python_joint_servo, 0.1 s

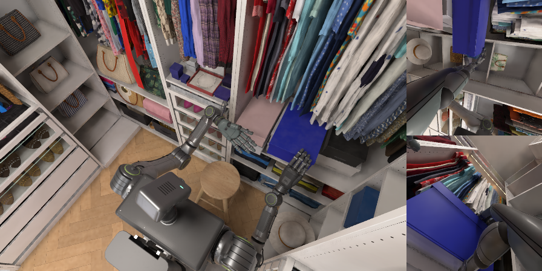R joints 3 10 116 76 14 -72, 656 -333 965, 99 -16 -6, 5 -1 100, 113, tips 17 -11 147, 25 124 148, 5 116 150, -15 116 145, -33 117 126. L joints 41 2 87 107 -97 84, 545 -31 1071, -70 -52 49, -21 81 55, 36, tips 66 -123 88, 32 -171 115, 5 -182 121, -21 -172 116, -47 -144 105. Torso joints 637. Camera -23 -242 2107, 42 31 -86, 52 -85 -5
right.servo_j([0.061, 0.171, 2.024, 1.318, 0.244, -1.264])
right.gripper.move(0.113)
right.move_thumb(0.017, -0.011, 0.147)
right.move_index(0.025, 0.124, 0.148)
right.move_middle(0.005, 0.116, 0.150)
right.move_ring(-0.015, 0.116, 0.145)
right.move_little(-0.033, 0.117, 0.126)
left.servo_j([0.723, 0.035, 1.513, 1.859, -1.701, 1.472])
left.gripper.move(0.036)
left.move_thumb(0.066, -0.123, 0.088)
left.move_index(0.032, -0.171, 0.115)
left.move_middle(0.005, -0.182, 0.121)
left.move_ring(-0.021, -0.172, 0.116)
left.move_little(-0.047, -0.144, 0.105)
torso.move(0.637)

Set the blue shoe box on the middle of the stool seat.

right.servo_j([-0.043, 0.194, 2.134, 1.405, 0.249, -1.328])
right.gripper.move(0.098)
right.move_thumb(0.015, 0.019, 0.151)
right.move_index(0.024, 0.110, 0.152)
right.move_middle(0.005, 0.105, 0.150)
right.move_ring(-0.014, 0.109, 0.146)
right.move_little(-0.033, 0.117, 0.125)
left.servo_j([0.724, -0.021, 1.460, 1.795, -1.710, 1.421])
left.move_middle(0.005, -0.182, 0.122)
left.move_little(-0.048, -0.146, 0.101)
